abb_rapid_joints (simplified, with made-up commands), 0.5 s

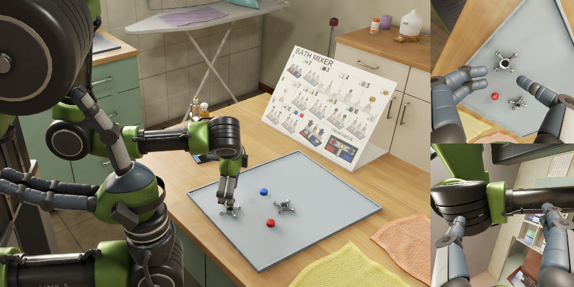R joints 2 -44 135 0 95 0, 76 -220 1404, -72 3 69, -69 2 -72, 126, tips 0 -75 146, 12 74 147, -12 74 147. L joints -9 -19 115 -38 -85 -104, 363 247 931, 0 0 -100, 38 92 0, 44, tips 0 31 130, 12 -30 131, -12 -30 131. Torso joints 783. Base. Camera 220 -660 1666, 10 84 -53, 99 -11 0
T_ROB_R: MoveAbsJ [2.2,-44.4,135.2,-0.2,95.3,0.1], v10, fine, tool0;
T_ROB_R: g_MoveTo 126.1;
T_ROB_R: Set_thumb [0.0,-74.9,145.6];
T_ROB_R: Set_index [11.5,73.7,146.7];
T_ROB_R: Set_middle [-11.5,73.7,146.7];
T_ROB_L: MoveAbsJ [-8.6,-18.9,114.5,-38.5,-85.4,-104.3], v10, fine, tool0;
T_ROB_L: g_MoveTo 43.7;
T_ROB_L: Set_thumb [0.0,31.1,129.5];
T_ROB_L: Set_index [11.5,-29.8,130.8];
T_ROB_L: Set_middle [-11.5,-29.7,130.8];
Set_torso [783.4];
Set_base [0.0,0.0,0.0];

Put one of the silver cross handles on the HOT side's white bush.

T_ROB_R: Set_index [11.5,73.6,146.8];
T_ROB_R: Set_middle [-11.5,73.6,146.8];
T_ROB_L: MoveAbsJ [-8.7,-18.1,103.9,-39.8,-77.6,-98.3], v150, fine, tool0;
T_ROB_L: g_MoveTo 43.8;
T_ROB_L: Set_thumb [0.0,31.0,129.6];
T_ROB_L: Set_index [11.5,-29.5,130.5];
T_ROB_L: Set_middle [-11.5,-29.8,130.7];
Set_base [0.0,-0.1,0.0];
